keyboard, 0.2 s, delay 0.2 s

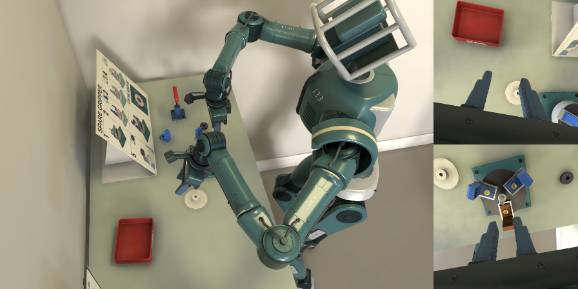R -8 966 868, -1 100 0, -19 -1 98, 24. L -112 952 638, -45 89 2, 2 -1 100, 42. Base. Camera 2006, 0 77 64, 100 1 0

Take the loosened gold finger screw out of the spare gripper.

R> f19
